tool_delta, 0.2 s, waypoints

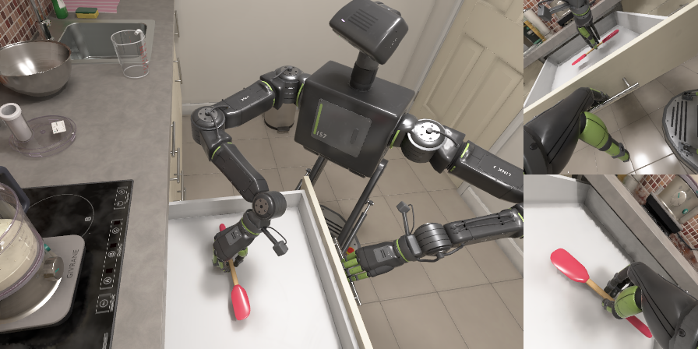R -29 784 398, 0 100 1, -90 1 -43, 9, tips 15 33 124, 21 57 126, 4 56 125, -12 52 122, -28 53 109. L 333 804 424, -4 99 16, 99 1 17, 96, tips 15 12 123, 21 -106 124, 4 -106 125, -13 -106 122, -28 -104 102. Camera 1585, 5 73 68, 100 -7 0

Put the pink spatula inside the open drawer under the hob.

R503497535500500500491t499508498i500495498m500499499r500497498l500500500 L500507504499500500492t500500500i499522505r500499500l500500500
